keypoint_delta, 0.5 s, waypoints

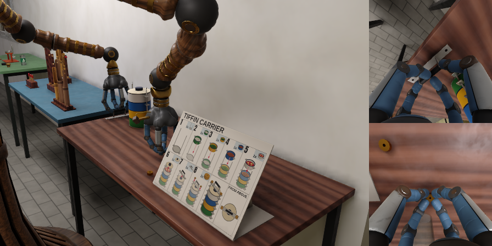R -86 544 1215, 0 100 0, 14 0 99, 14, tips 0 -18 177, 17 0 178, 0 16 178, -17 -1 177. L -341 534 1710, 14 97 -21, 83 0 56, 62, tips 0 39 179, 12 0 166, 0 -43 179, -12 0 166. Base. Camera 581, 0 34 94, 100 0 0

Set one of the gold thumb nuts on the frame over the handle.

R500470499501501515498501486t500519488i472498481m502472481r528501481 L499455501488499491512499508t500477490i499500499m500534485r500500500 B500500500
